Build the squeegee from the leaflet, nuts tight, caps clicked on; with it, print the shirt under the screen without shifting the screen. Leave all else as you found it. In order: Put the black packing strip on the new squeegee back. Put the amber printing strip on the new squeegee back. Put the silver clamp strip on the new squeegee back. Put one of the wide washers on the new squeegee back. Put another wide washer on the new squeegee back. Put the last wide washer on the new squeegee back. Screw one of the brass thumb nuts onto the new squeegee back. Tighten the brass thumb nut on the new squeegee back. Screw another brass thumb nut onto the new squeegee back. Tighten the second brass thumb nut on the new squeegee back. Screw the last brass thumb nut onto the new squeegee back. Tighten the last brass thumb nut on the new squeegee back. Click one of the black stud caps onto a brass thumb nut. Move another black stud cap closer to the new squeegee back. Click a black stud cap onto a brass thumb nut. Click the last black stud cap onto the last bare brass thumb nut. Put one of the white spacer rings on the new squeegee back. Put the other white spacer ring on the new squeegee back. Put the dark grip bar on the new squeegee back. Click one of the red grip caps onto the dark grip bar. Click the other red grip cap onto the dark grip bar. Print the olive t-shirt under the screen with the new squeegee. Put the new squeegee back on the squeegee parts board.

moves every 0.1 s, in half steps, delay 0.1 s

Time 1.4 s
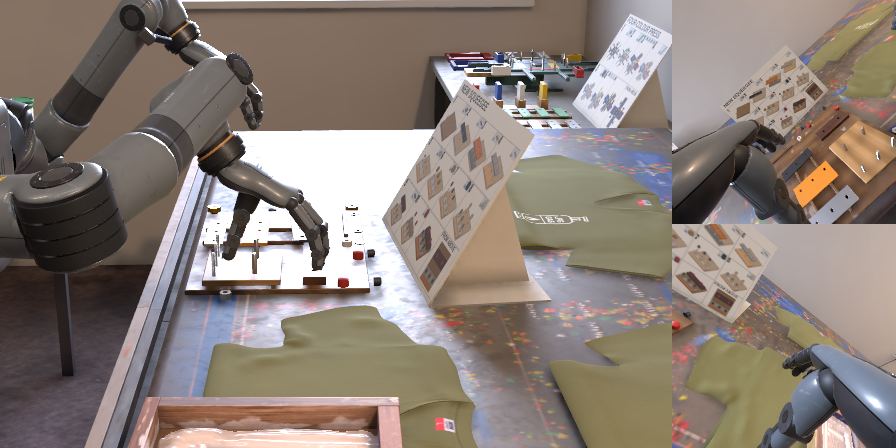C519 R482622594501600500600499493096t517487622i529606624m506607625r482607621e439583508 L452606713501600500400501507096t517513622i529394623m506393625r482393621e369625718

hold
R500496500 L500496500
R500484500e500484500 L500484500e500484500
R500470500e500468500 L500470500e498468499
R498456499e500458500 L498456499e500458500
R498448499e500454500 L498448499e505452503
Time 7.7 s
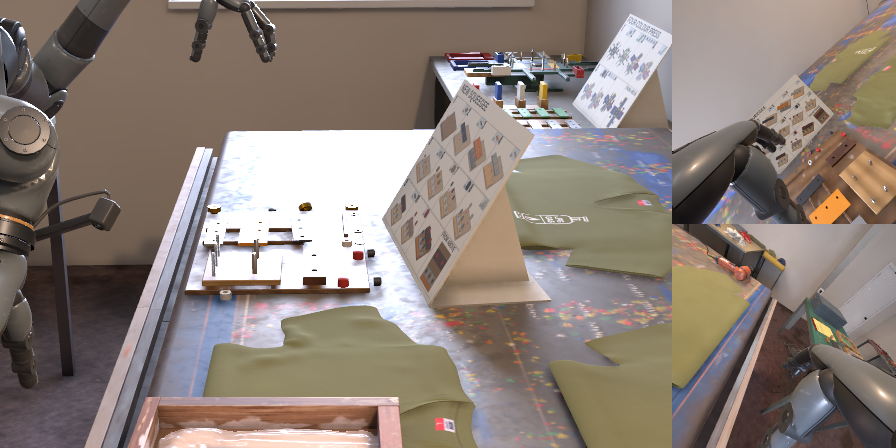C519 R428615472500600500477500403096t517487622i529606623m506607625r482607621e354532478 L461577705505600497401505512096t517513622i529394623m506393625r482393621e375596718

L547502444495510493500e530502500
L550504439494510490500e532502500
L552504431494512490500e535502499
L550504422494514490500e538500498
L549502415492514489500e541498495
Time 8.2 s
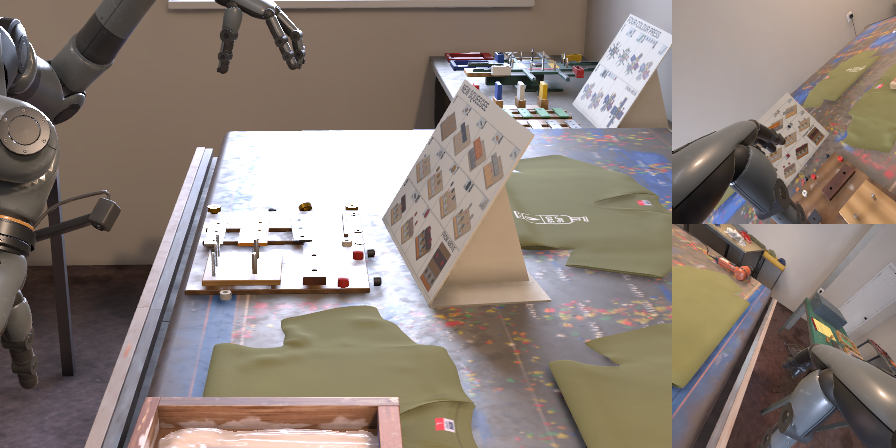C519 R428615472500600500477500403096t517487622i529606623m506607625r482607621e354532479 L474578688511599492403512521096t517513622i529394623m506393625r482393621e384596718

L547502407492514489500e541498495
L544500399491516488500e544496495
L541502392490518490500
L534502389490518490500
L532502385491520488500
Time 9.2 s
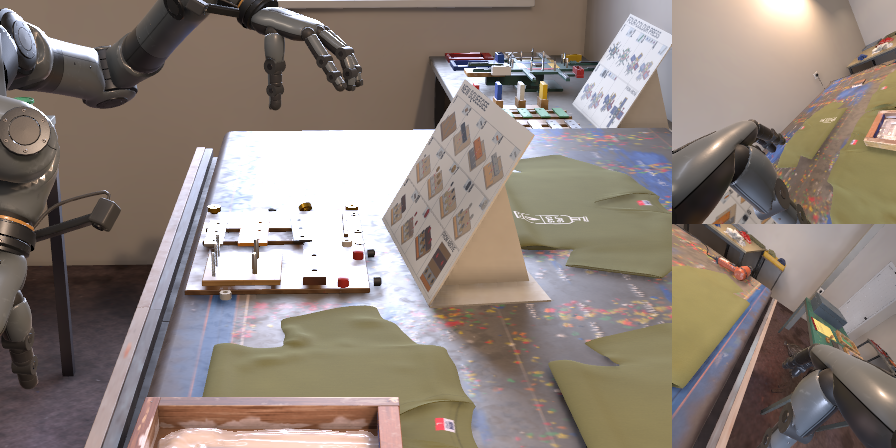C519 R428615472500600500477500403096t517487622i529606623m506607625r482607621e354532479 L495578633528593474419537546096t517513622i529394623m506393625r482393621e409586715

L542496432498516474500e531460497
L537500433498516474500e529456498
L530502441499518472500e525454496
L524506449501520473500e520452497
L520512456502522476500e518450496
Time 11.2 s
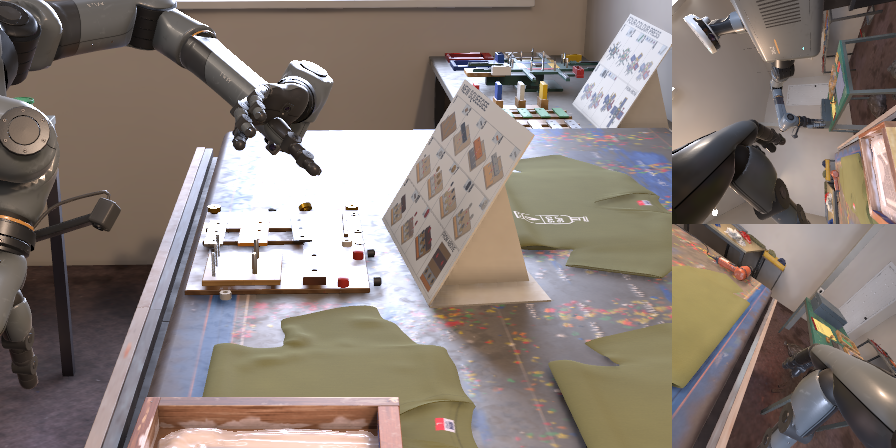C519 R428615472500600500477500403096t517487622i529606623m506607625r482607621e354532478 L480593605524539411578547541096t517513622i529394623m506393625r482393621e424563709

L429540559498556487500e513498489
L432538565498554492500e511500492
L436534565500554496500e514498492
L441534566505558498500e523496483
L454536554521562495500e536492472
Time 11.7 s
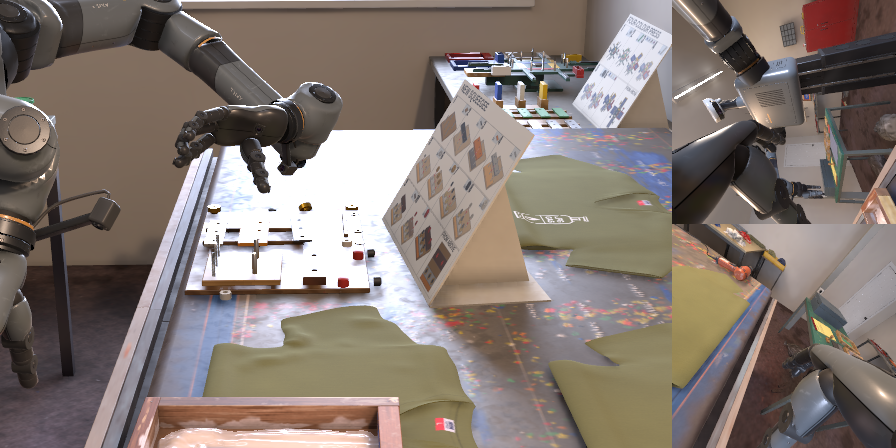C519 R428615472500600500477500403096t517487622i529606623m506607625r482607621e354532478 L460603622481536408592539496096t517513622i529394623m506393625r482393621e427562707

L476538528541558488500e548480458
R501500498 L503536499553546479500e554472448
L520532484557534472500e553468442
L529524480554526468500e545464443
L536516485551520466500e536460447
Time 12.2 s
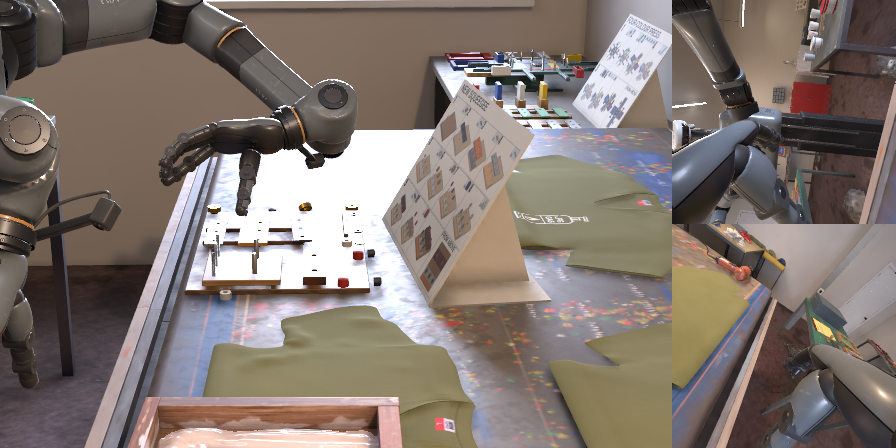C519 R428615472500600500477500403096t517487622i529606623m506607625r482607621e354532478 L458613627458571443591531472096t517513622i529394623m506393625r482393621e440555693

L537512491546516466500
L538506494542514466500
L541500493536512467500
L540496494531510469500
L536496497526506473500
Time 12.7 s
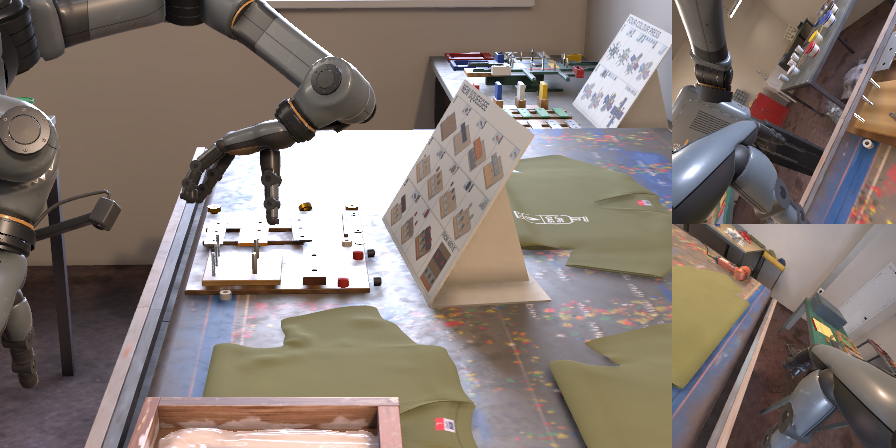C519 R428615472500600500477500403096t517487622i529606623m506607625r482607621e354532478 L469616625479596480594514468096t517513622i529394623m506393625r482393621e446547681

L530494499524506477500
L526492498520504481500e507476472
L522492498514504483500e504476477
L515494497509502487500
L508496498507502492500
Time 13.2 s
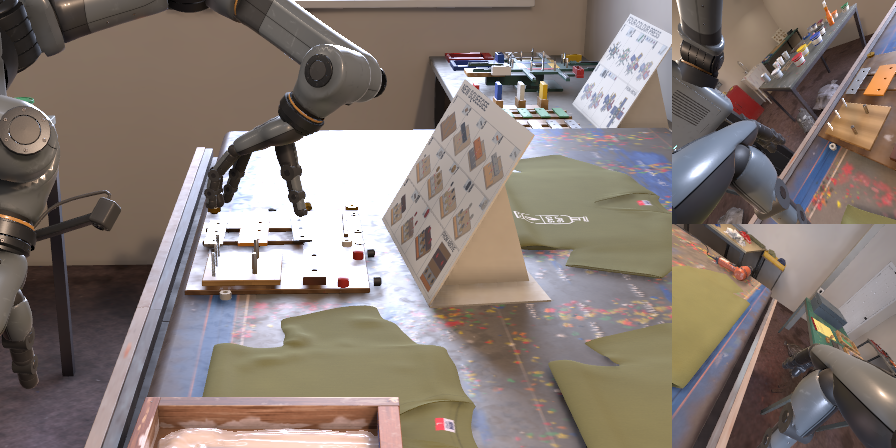C519 R428615472500600500477500403096t517487622i529606623m506607625r482607621e354532478 L477615625498600498594501465096t517513622i529394623m506393625r482393621e447541675

L504498500
hold
hold
hold
hold
B500500505
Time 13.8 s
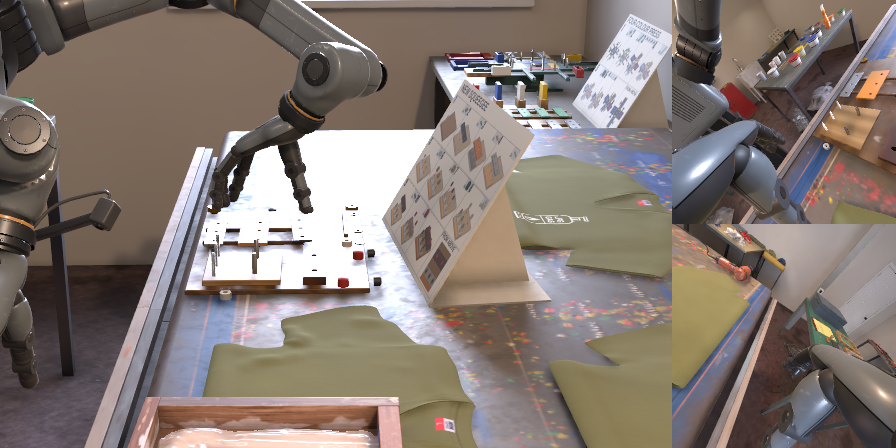C519 R428615472500600500477500403096t517487622i529606623m506607625r482607621e354532478 L478614625500600500594500465096t517513622i529394623m506393625r482393621e448541674

B500500513
B500500524
L500500504 B500500533
R503498504 B500500541
B500500548
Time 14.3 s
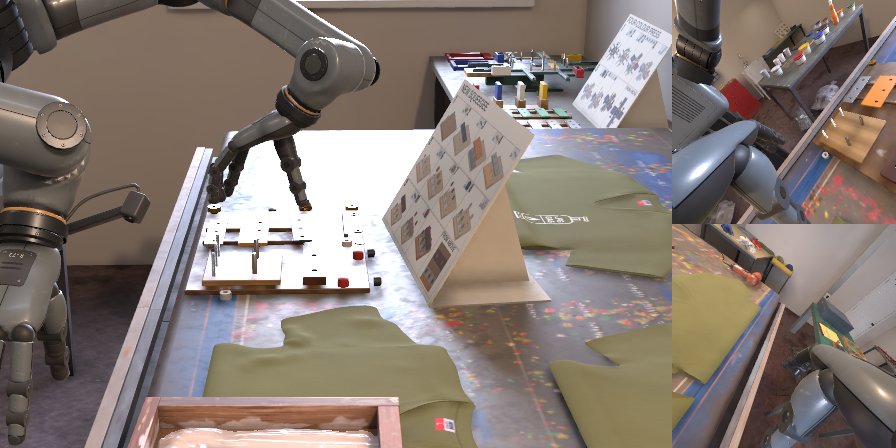C519 R439615479500600500486500401096t517487622i529606623m506607625r482607621e365532479 L475614636500600500596500473096t517513622i529394623m506393625r482393621e440541682

B500500555
B500500561
L497500501 B500500568
R501500503 B500500573
B500500577
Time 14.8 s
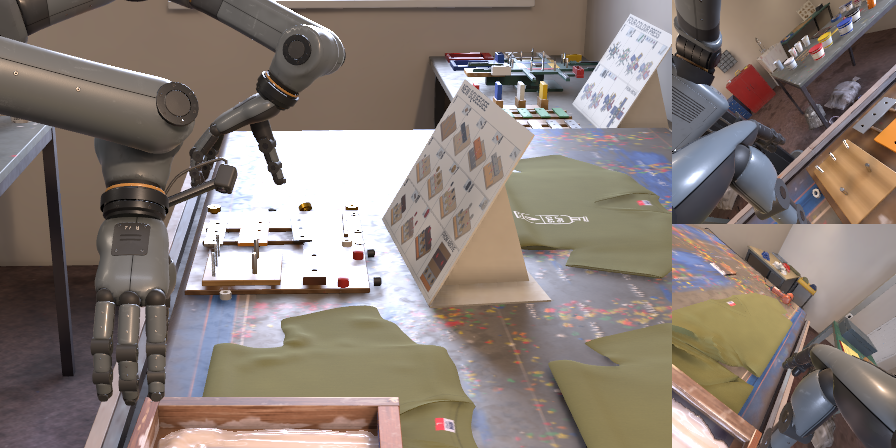C519 R464615502500600501509501400096t517487622i529606623m506607625r482607621e392532484 L462614663500600500600500496096t517513622i529394623m506393625r482393621e418541699

L499500502 B500500580
L499500502500498500500 B500500582
B500500585
B500500585
B500500584
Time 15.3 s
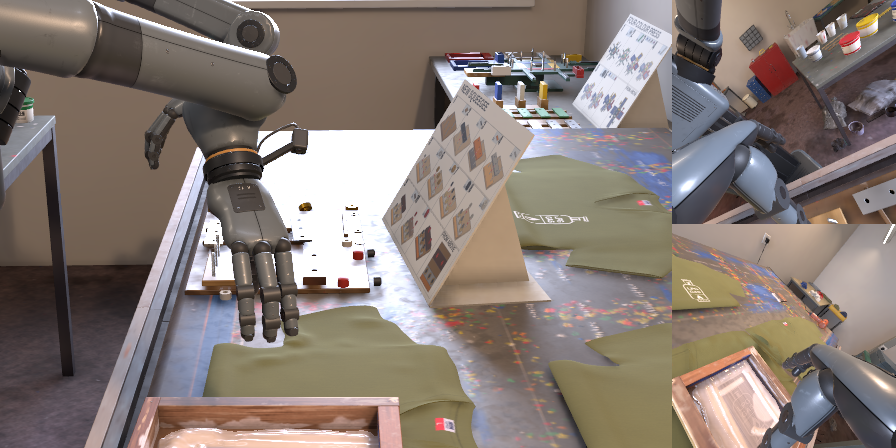C519 R488615539500600500538500408096t517487622i529606623m506607625r482607621e425532500 L437614692500600500596500528096t517513622i529394623m506393625r482393621e384541713

B500500582
B500500578
B500500575
B500500570
B500500565
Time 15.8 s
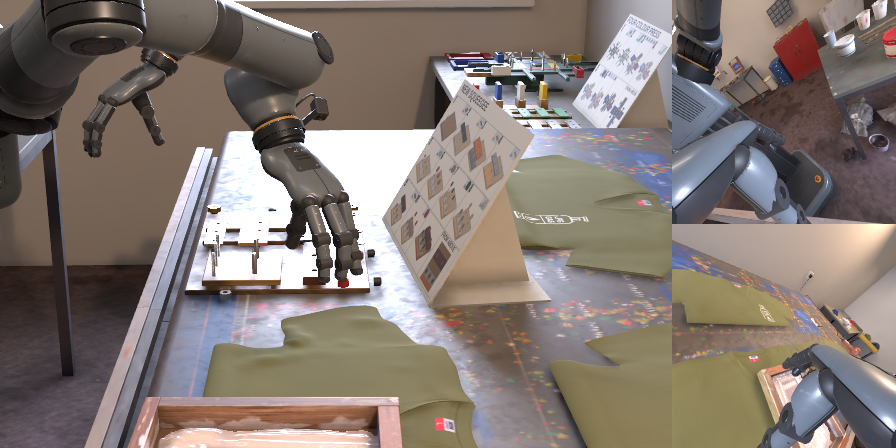C519 R499615579500600500563500422096t517487622i529606623m506607625r482607621e449532523 L407615711500600500584500554096t517513622i529394623m506393625r482393621e350541717

B500500560
B500500553
R499500497 L501498498 B500500544
B500500535
L504500497500502500500 B500500527
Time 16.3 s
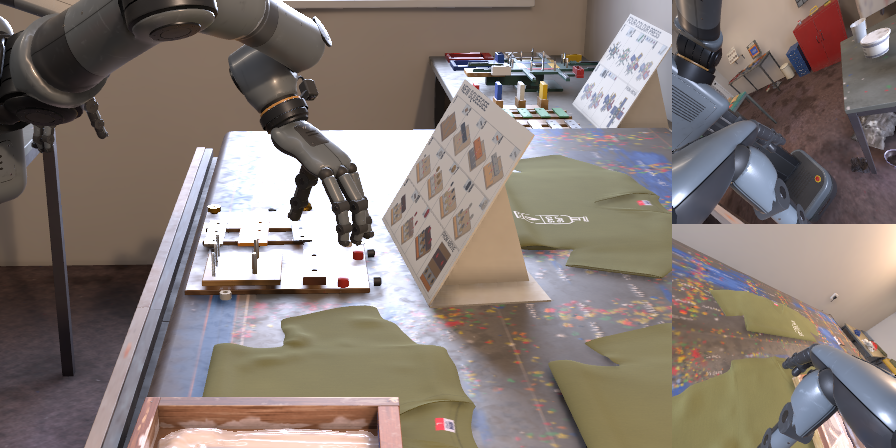C519 R500615605500600500576500435096t517487622i529606623m506607625r482607621e461532542 L385614719500600500573500568096t517513622i529394623m506393625r482393621e328541714

L503500499 B500500519
R501500498 B500500510
R502500496 B504500503
L501500498 B515500501
B529500502
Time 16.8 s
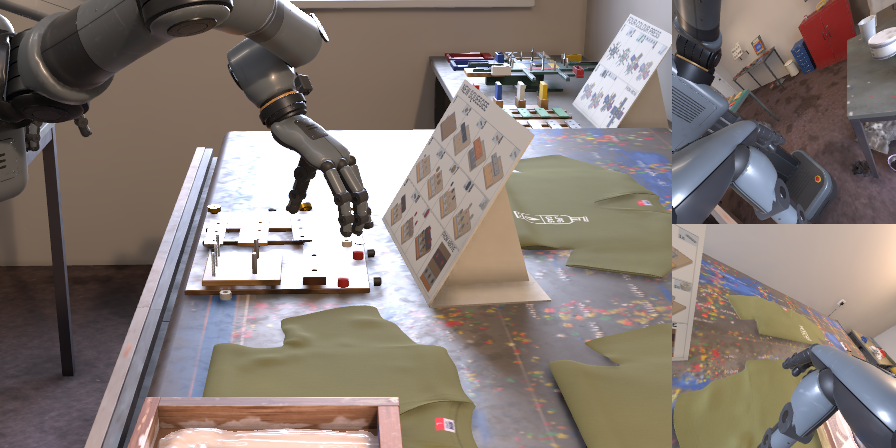C519 R500614612500600501579500438096t517487622i529606623m506607625r482607621e464532548 L381614721500600500571500571096t517513622i529394623m506393625r482393621e325541715

B543500503
B553500505
R503502511 B556500505
B554500506
B549500505
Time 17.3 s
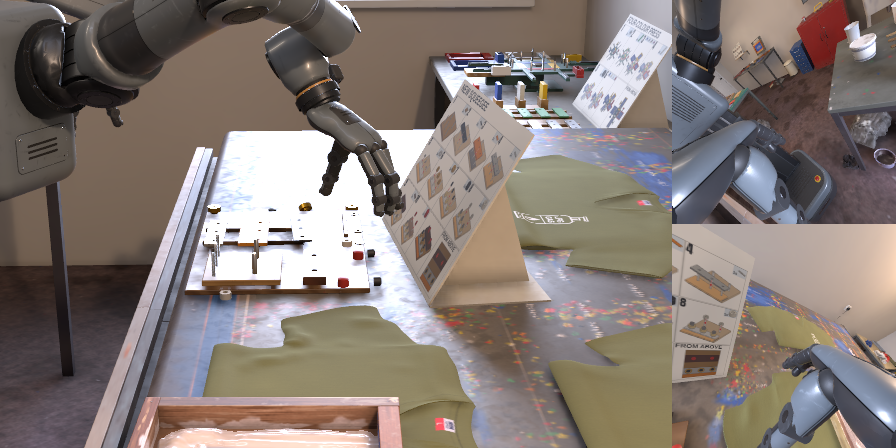C519 R513615639500600500580500439096t517487622i529606623m506607625r482607621e477532573 L393615746500600500570500572096t517513622i529394623m506393625r482393621e336541738

B537500504
B523500502
B508500499
B500500490
L496494491 B499500478
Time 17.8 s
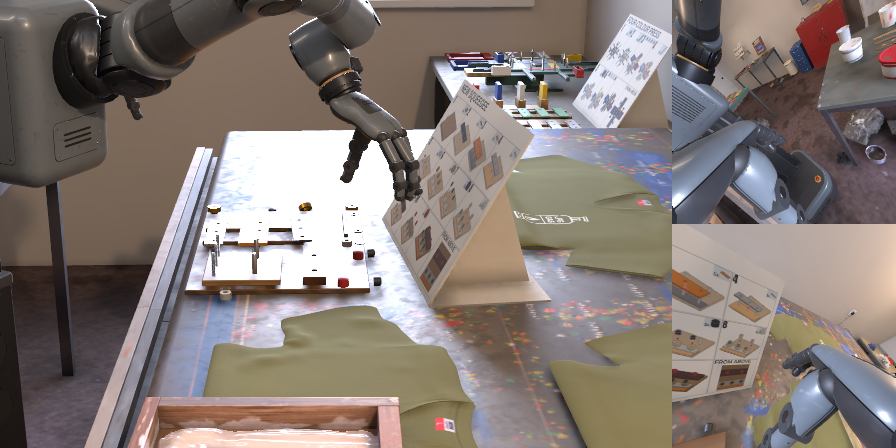C519 R518615649500600500580500440096t517487622i529606623m506607625r482607621e482532583 L398615756500600500570500572096t517513622i529394623m506393625r482393621e341541747

L500496496 B500500464
R504504500 B500500453
L507502504 B500500443
B500500435
R498498495 L500498496 B500500429
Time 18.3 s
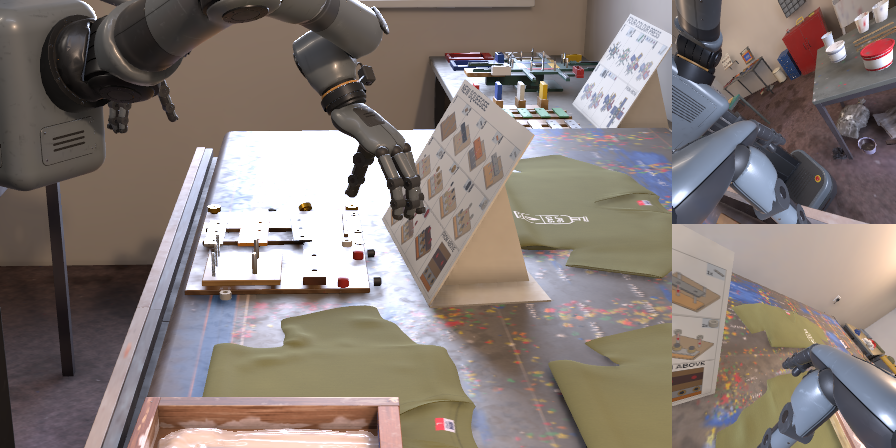C519 R519615623500600500568500426096t517487622i529606623m506607625r482607621e472532565 L420615750500600500581500558096t517513622i529394623m506393625r482393621e362541751

B500500424
B500500422
R500500500 B499500421
B500500423
B500500426
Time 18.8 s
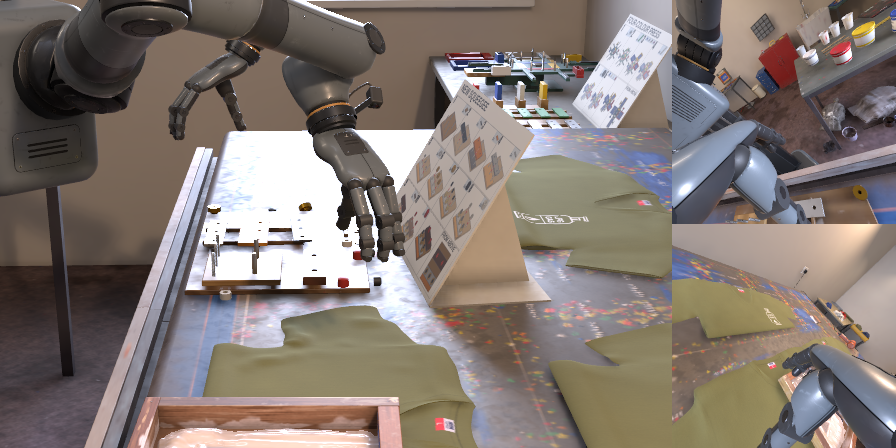C519 R510615581500600500544500410096t517487622i529606623m506607625r482607621e448532540 L451615732500600500594500533096t517513622i529394623m506393625r482393621e396541750

B500500432
B500500438
B500500448
R501500503 L499500502 B500500460
B500500472
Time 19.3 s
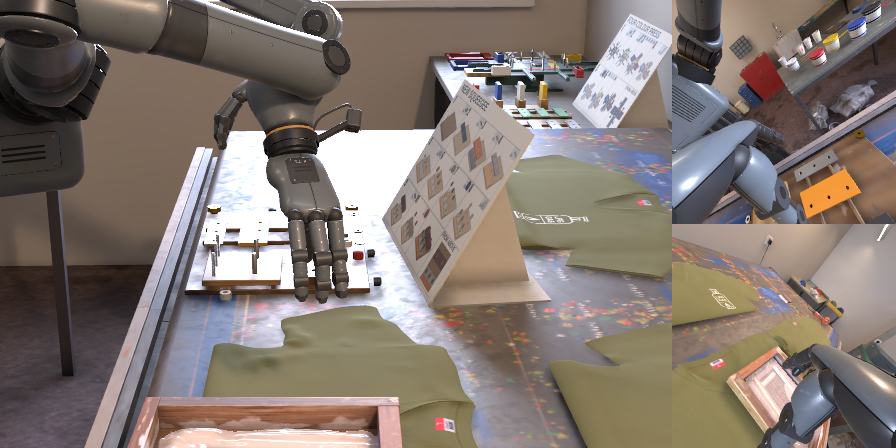C519 R496615554500600501524501403096t517487622i529606623m506607625r482607621e427532526 L470614713500600500599500512096t517513622i529394623m506393625r482393621e421541742

R500498504 L498500504 B500500483
R502498505 L497500505
hold
hold
hold
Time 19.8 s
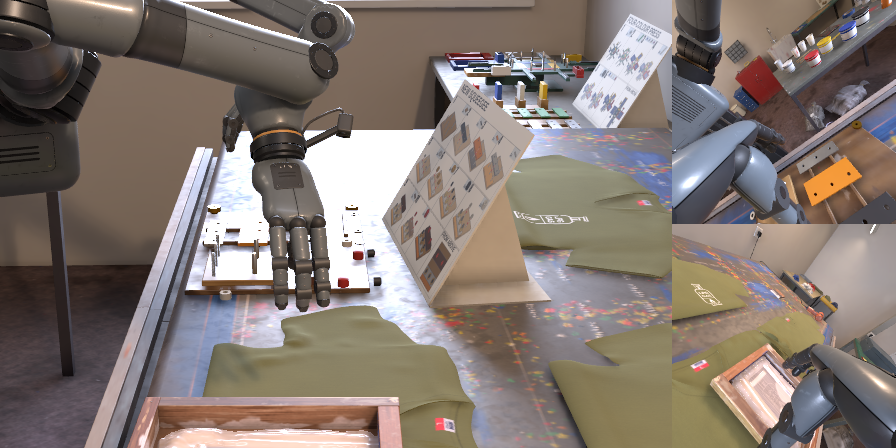C519 R494615551500600500521500402096t517487622i529606623m506607625r482607621e424532524 L472614711500600500600500509096t517513622i529394623m506393625r482393621e424541741

hold
hold
Lm500504500
Lm500524498r501516502
Lm500550481r504543493
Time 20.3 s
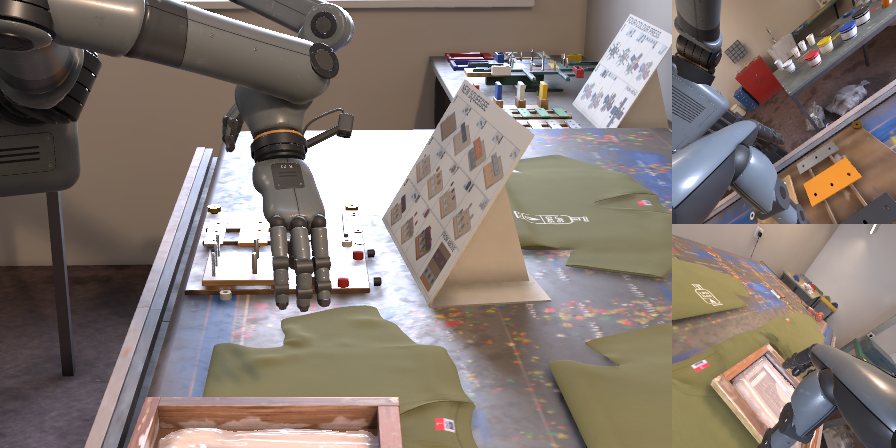C519 R494615551500600500521500402096t517487622i529606623m506607625r482607621e424532525 L472614711500600500600500509096t517513622i529394623m506400625r482396622e424541741

Li500501500m500556457r505562466
Lm500536457r503548448
Lm500514473r501523455
Lr500504477
Lm500501495r500500492
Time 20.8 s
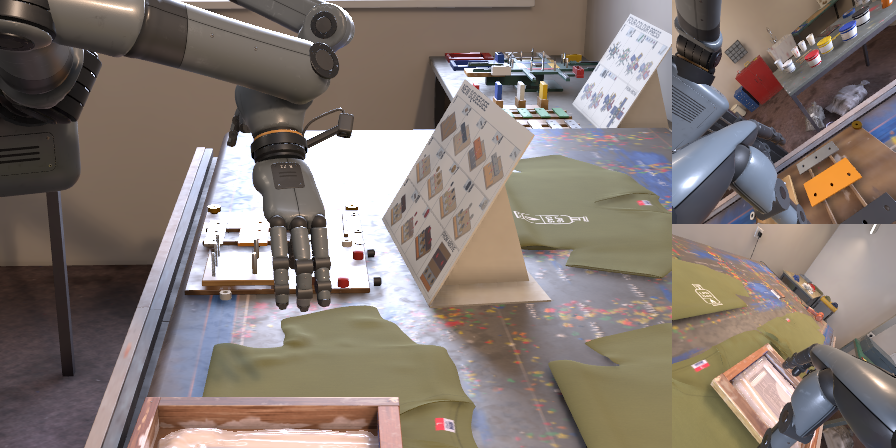C519 R494615551500600500521500402096t517487622i529606623m506607625r482607621e424532525 L472614711500600500600500509071t517513622i529395624m506456579r487460569e424541741

Lt500499500i500504501
L504500502500498500500t500493502i499512502
L511502504500496500500t500488502i499516499
L526516510500490500500t500486501i499514496
L544534515500484500500i499511490
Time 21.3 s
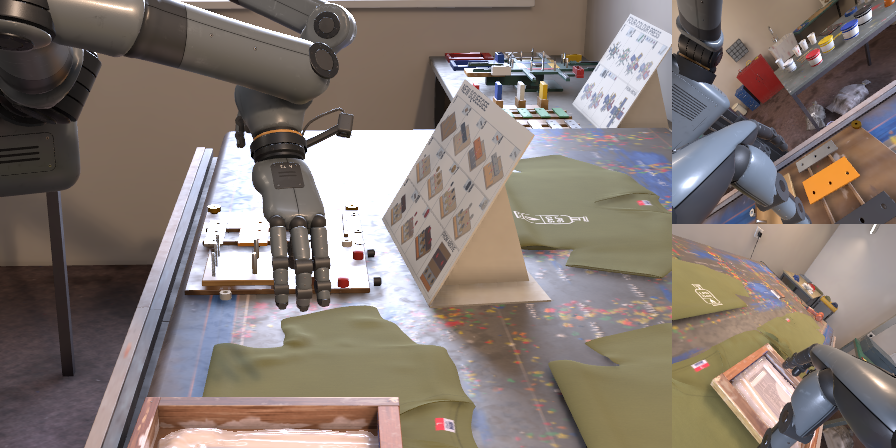C519 R493615551500600500521500402096t517487622i529606623m506607625r482607621e424532525 L475616712500600500599500513053t517503624i527412623m506456575r487460567e425543740

L549558515500482500500t500494500i499511486
L542580514501484498500i499511489
L530594512501488498500t500499496i500509494
L520596509501492498500t500494492i500503499
L515588506501494498500t500488484i500502499
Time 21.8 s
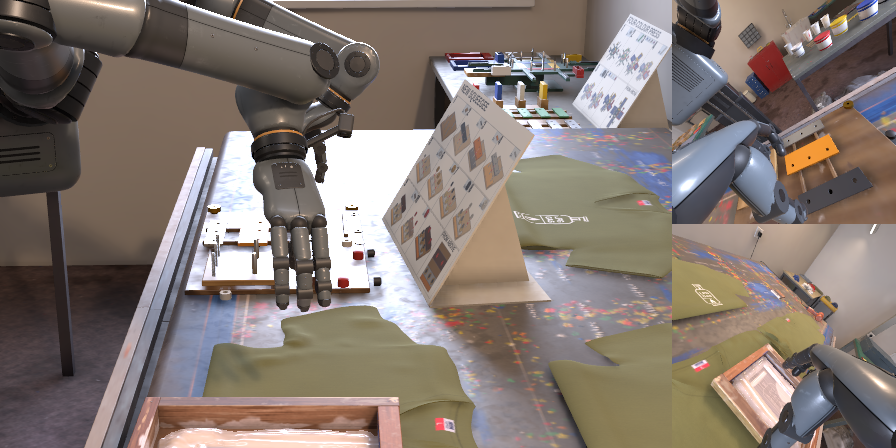C519 R494615551500600500521500402096t517487622i529606623m506607625r482607621e424532525 L485636715499600500597501526036t517494621i526427609m506456575r487460567e434558735

L513576505t500490486
L508552502501498498500t500491491
L504528502t500499502i500505499m500500499
L502508501t500499500i500501500
Lt500497499i500502500
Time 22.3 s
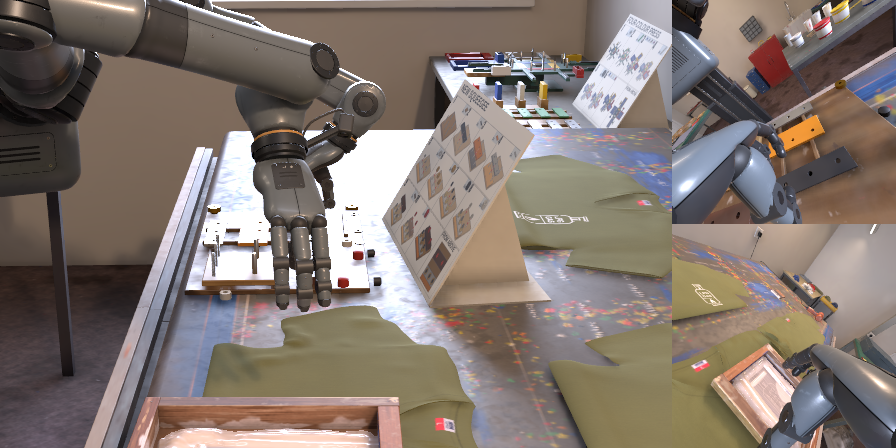C519 R494615551500600500521500402096t517487622i529606623m506607625r482607621e424532525 L487648716500600500596500528023t517483610i526430608m506456575r487460567e436566731

Lt501488495i500508498m500500498r500500498
Lt500497499i500498501m500500501r500500501
Lm500500501r500500501
Lr500500501
Lt500502500i500498500
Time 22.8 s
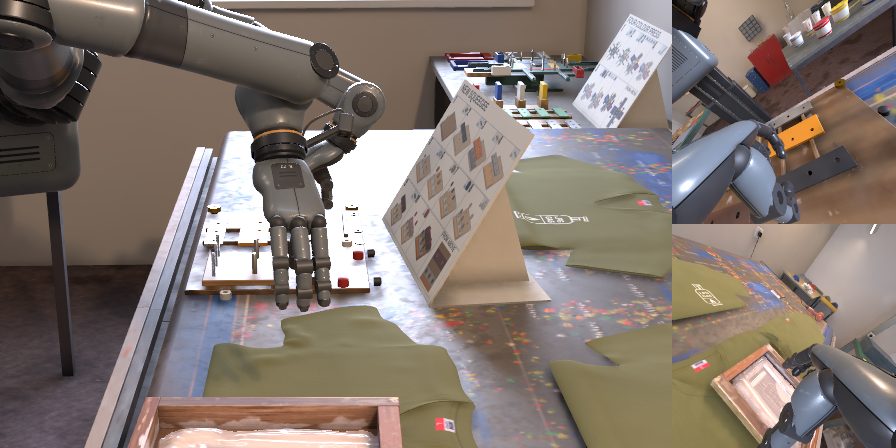C519 R494615551500600500521500402096t517487622i529606623m506607625r482607621e424532525 L487648715500600500596500528020t517479608i526428609m506456575r487460567e436566731

hold
hold
L500504504
L498510508
L495522518500498500500
L494530524
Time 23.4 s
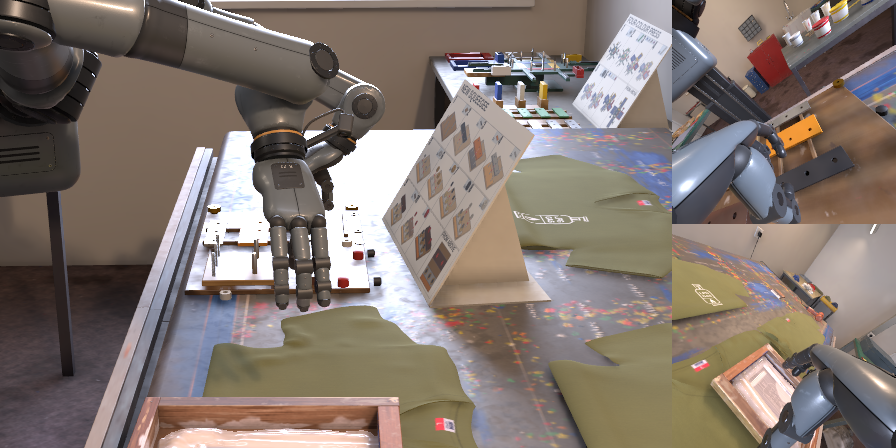C519 R494615551500600500521500402096t517487622i529606623m506607625r482607621e424532525 L487651717500600500596500528020t517479608i526428609m506456575r487460567e436568731

L495532522
L498530517
L497524510
L498518504
L500514500
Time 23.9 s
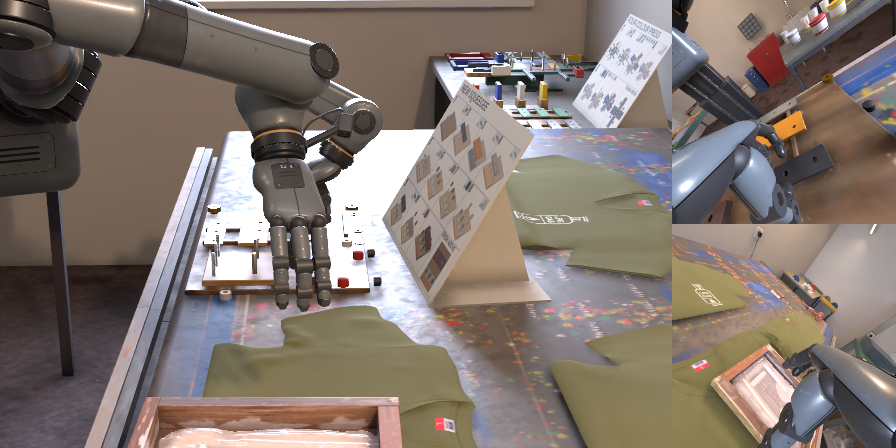C519 R494615551500600500521500402096t517487622i529606623m506607625r482607621e424532525 L486658721500600500596500529020t517479608i526428609m506456575r487460567e435573731

L500508500t500497500i500503500
L500504500t500495500i500505500
hold
Li500505500
Lt500501499i500501499
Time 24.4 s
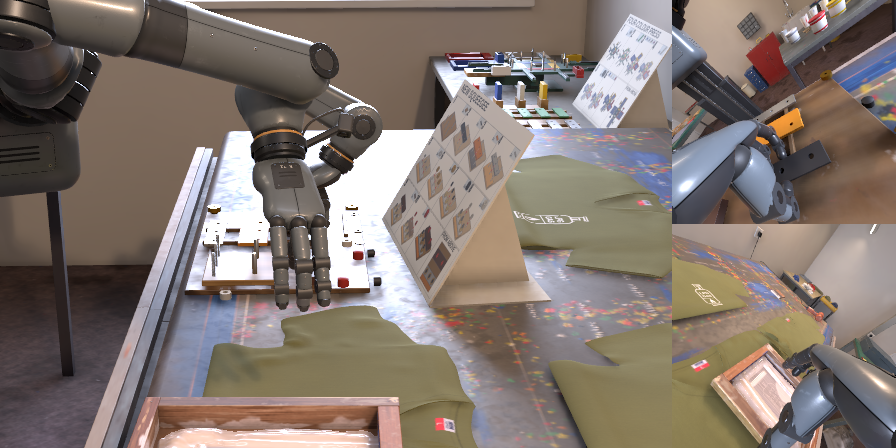C519 R494615551500600500521500402096t517487622i529606623m506607625r482607621e424532525 L486659721500600500596500529015t517476608i526432609m506456575r487460567e436574730

Lt501498499i500504498m500500498r500500498
Lt501495498i500506497m500500497r500500497
Lr500500497
Lt500493498i499506498m500500497r500500497
Lm500500497r500500497
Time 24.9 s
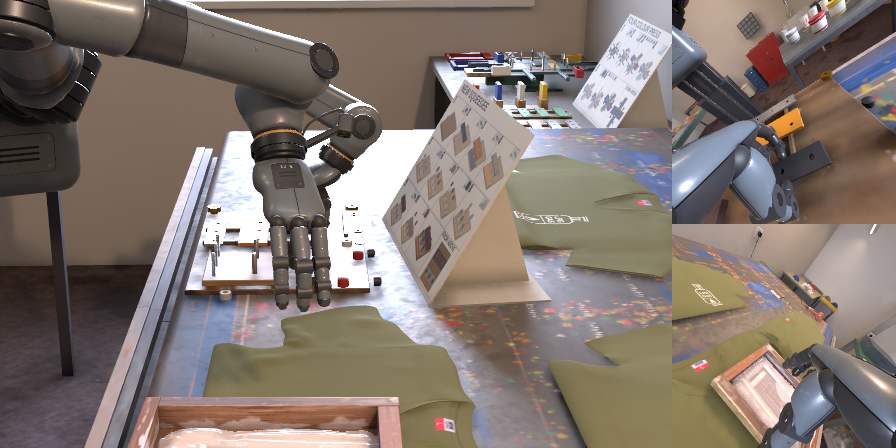C519 R494615551500600500521500402096t517487622i529606623m506607625r482607621e424532525 L486659721500600500596500529014t517476607i526434608m506456572r487460563e436573730

Lm500500497r500500497
Lm500500497r500500497
hold
Lt501494498m500500497r500499497
L500500500
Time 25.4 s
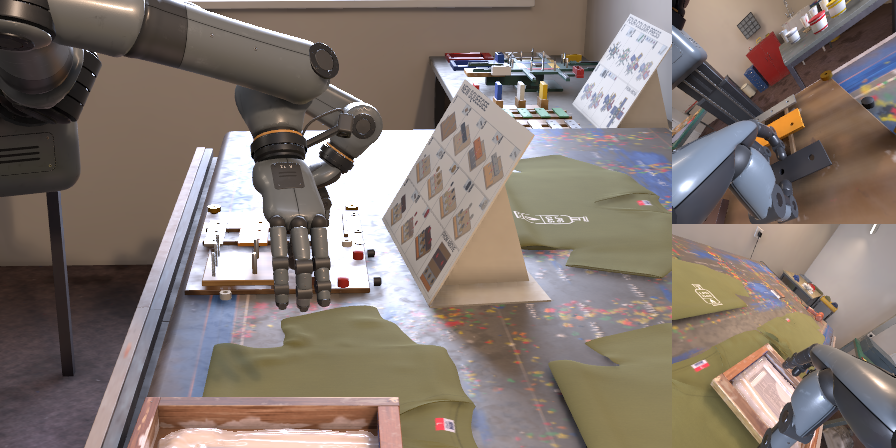C519 R494615551500600500521500402096t517487622i529606623m506607625r482607621e424532525 L486659721500600500596500529013t517475608i526434608m506456567r487459559e436573730

L498496499m500500497r500499498
L495484493
L490470485
L477456467m500499498r500499499e486450525
L463450447500502500500e485442528
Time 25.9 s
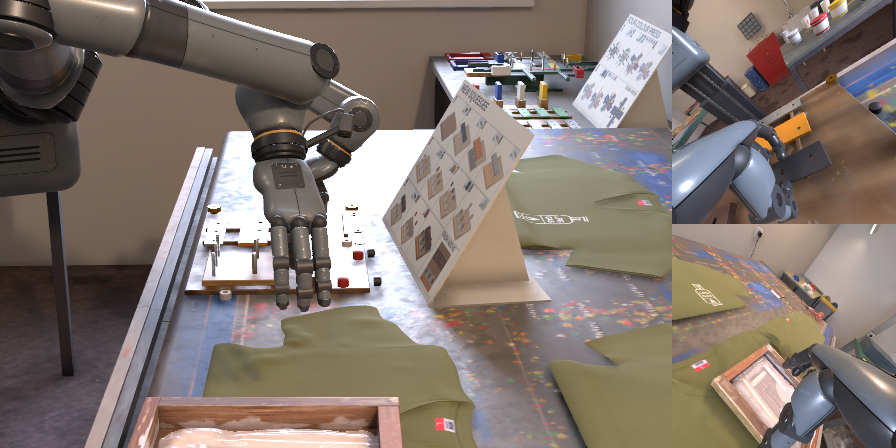C519 R494615551500600500521500402096t517487622i529606623m506607625r482607621e424532525 L484653718500600501596500528013t517475608i526434608m506456564r487458557e434567734

Re502500501 L454452434e482446524
L450458425497504501500
L445466417
L443476416499504502500
L443486416499504502500
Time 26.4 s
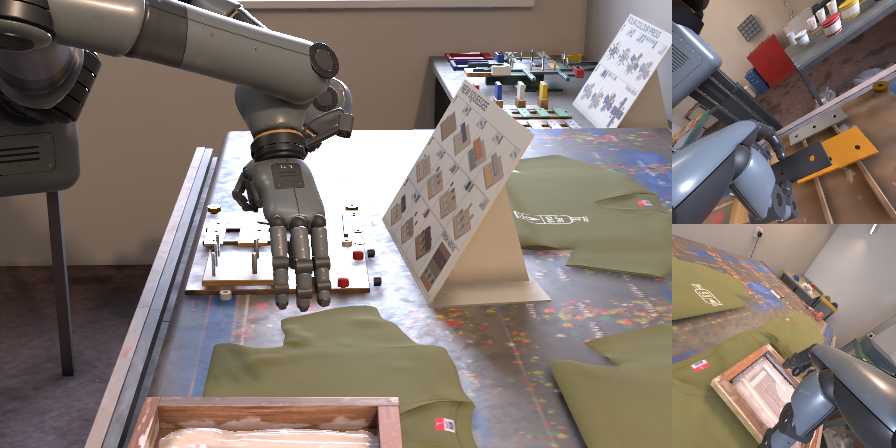C519 R494615551500600500521500402096t517487622i529606623m506607625r482607621e424532525 L470643698501600501597499525014t517475608i526434608m506455563r486457556e430556739

L446492420499504502500
L449500424
L452508430499502502500
L458512440
L466512449497502501500
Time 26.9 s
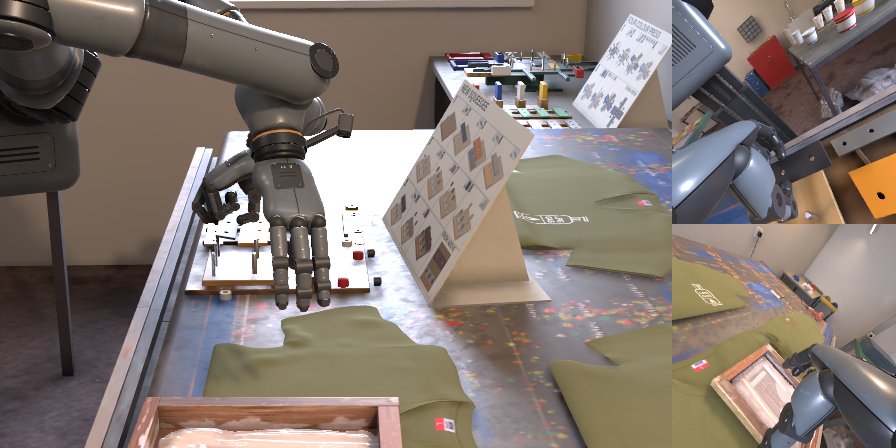C519 R494615551500600500521500402096t517487622i529606623m506607625r482607621e424532525 L456644678500600501597500523014t517475608i526434608m506455563r486457556e432555736

L481506469498502499500
L490502485
hold
hold
L500500500t502493497i500505500
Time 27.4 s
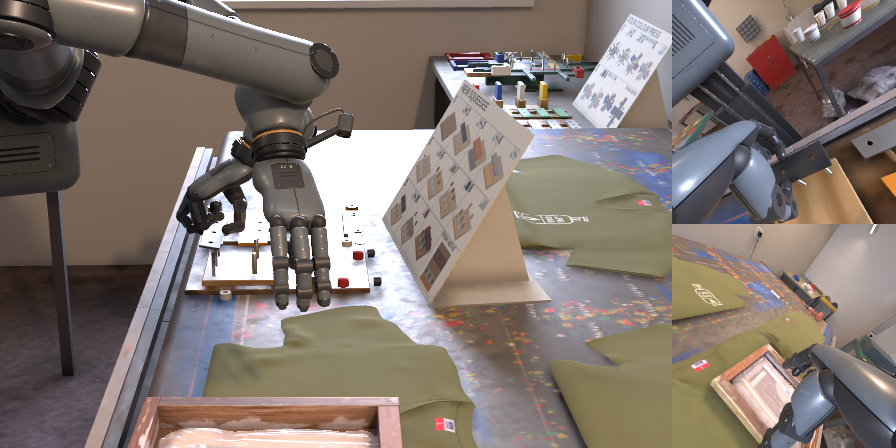C519 R494615551500600500521500402096t517487622i529606623m506607625r482607621e424532525 L453645674500600500598500522014t517475608i526434608m506455563r486457556e433556735

hold
hold
hold
hold
L502502501
L502506501498500499500
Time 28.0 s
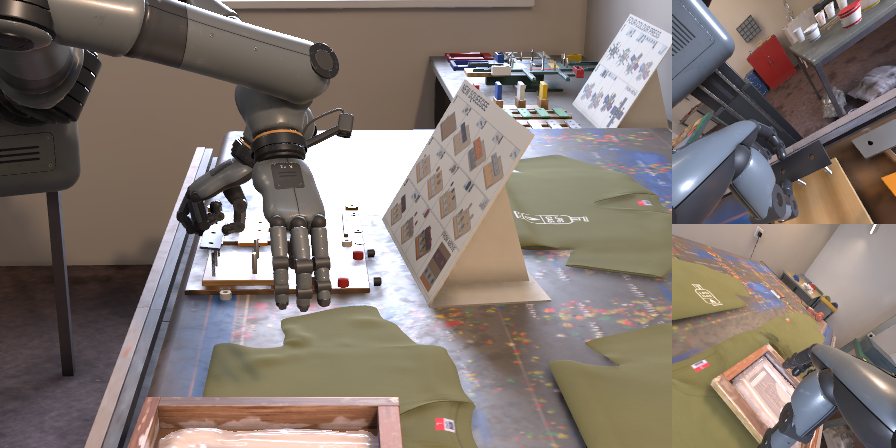C519 R494615551500600500521500402096t517487622i529606623m506607625r482607621e424532525 L453645674500600500598500522014t517475608i526433609m506455563r486457556e433556735

L501512503496498498500
L500514504496496498500
L501510503
L502506501e501496498
hold
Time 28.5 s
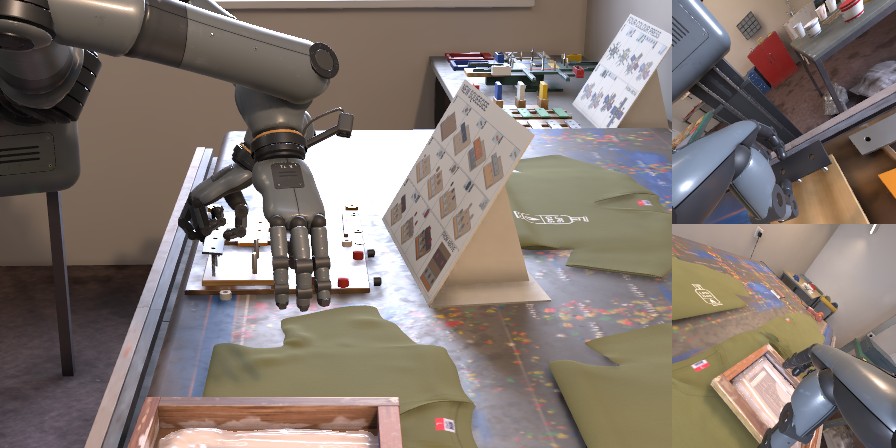C519 R494615551500600500521500402096t517487622i529606623m506607625r482607621e424532525 L454648675501600498597499524014t517475608i526433609m506455563r486457556e432557736

hold
hold
hold
hold
hold
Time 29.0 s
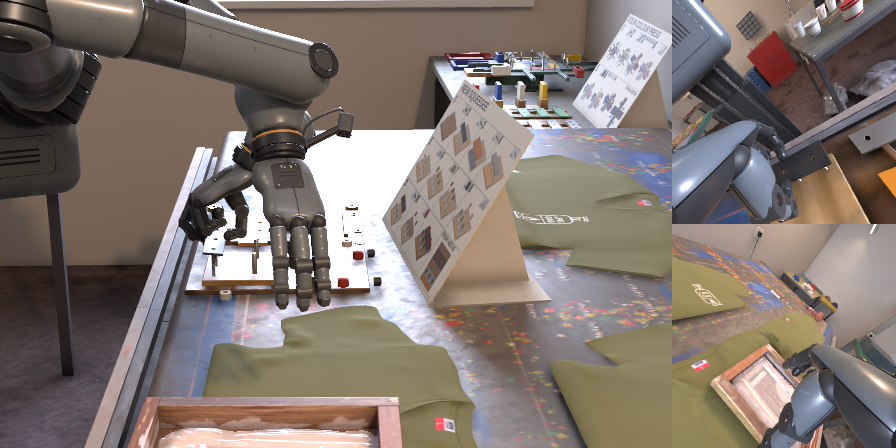C519 R494615551500600500521500402096t517487622i529606623m506607625r482607621e424533525 L454648675501600498597499523014t517475608i526433609m506455563r486457556e432557736

hold
L498500499496500500500
L497500501492500498500
L498500504493500496500
L499500502495500497500
hold
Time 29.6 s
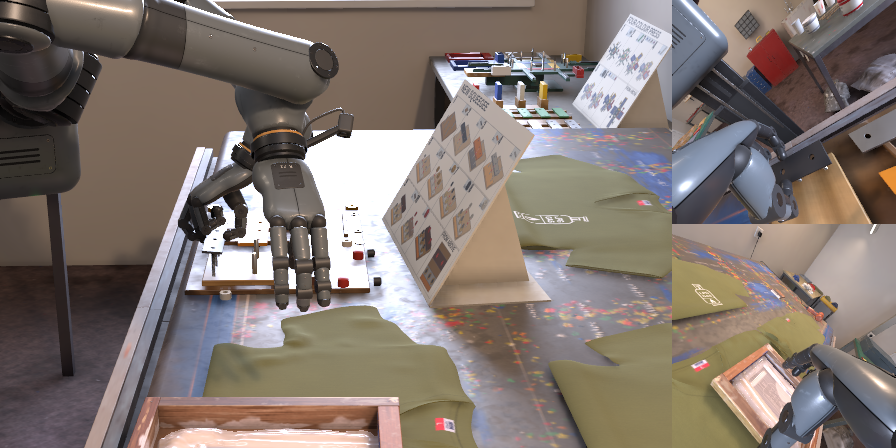C519 R494615551500600500521500402096t517487622i529606623m506607625r482607621e424533525 L453648675503600493597498523014t517475608i526433609m506455563r486457556e431558738

hold
L500500500
hold
hold
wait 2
L500502500502500496500
